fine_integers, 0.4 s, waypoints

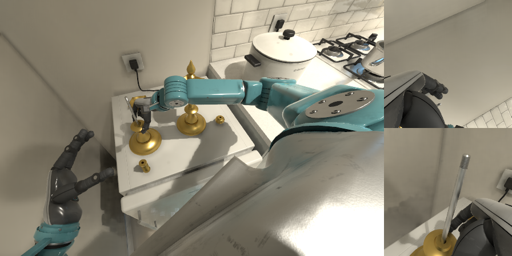R 495 -146 112, 3 48 -88, 100 -6 1, 33, tips 15 13 124, 15 78 126, 6 44 63. L 347 -6 279, 0 -94 35, -100 0 0, 96, tips 15 12 123, 21 -106 124, 4 -106 125. Base. Head -43 53. Camera 104 -50 562, 44 -40 -80, -68 -74 0
49515,-14599,11203,-20038,-18903,-5217,3310,1512,1309,12435,1536,7789,12573,627,4449,6272,34715,-605,27851,9456,-9438,13521,9600,1520,1198,12310,2119,-10566,12424,411,-10620,12530,0,0,0,-7427,9290

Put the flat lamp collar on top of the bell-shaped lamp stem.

49512,-14592,9911,-20048,-18898,-5239,1850,1633,3281,12150,1715,5886,12251,629,4456,6270,34668,-625,27881,9456,-9435,13522,9600,1520,1198,12310,2119,-10566,12424,411,-10620,12530,-40,-7,-5,-7262,9196
